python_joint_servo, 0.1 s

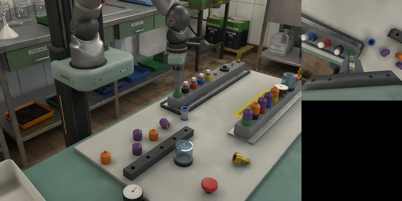R joints 5 25 7 110 -2 44 -26, 524 17 102, 4 3 -100, 50 -87 -1, 14. Torso joints 530. Camera 1079 -722 542, -59 65 -48, 74 68 0
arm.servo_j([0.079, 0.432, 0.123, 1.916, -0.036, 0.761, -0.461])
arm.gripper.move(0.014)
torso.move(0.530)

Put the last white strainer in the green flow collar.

arm.gripper.move(0.054)
